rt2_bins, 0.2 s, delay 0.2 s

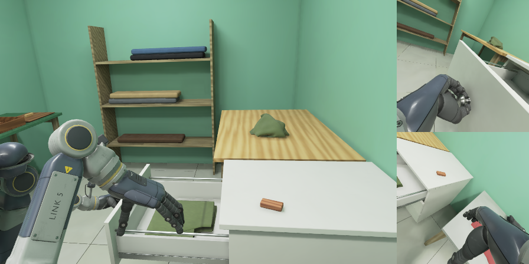R 503 -191 393, 0 0 -100, 100 0 0, 96, tips 15 -12 123, 21 106 124, 4 106 125, -13 107 122, -28 104 102. L 397 407 74, 82 -28 -50, -32 -95 0, 18, tips 17 -32 123, 21 -61 124, 4 -68 126, -12 -60 122, -28 -61 109. Base. Camera 521 -678 747, 18 94 -30, 98 -20 -4

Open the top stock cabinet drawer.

0 128 128 128 128 128 128 0 128 128 128 128 128 128 128 128 128 128 128 128 128 128 128 124 129 128 128 128 128 245 128 128 128 128 128 128 128 128 128 128 128 128 128 128 128 128 128 128
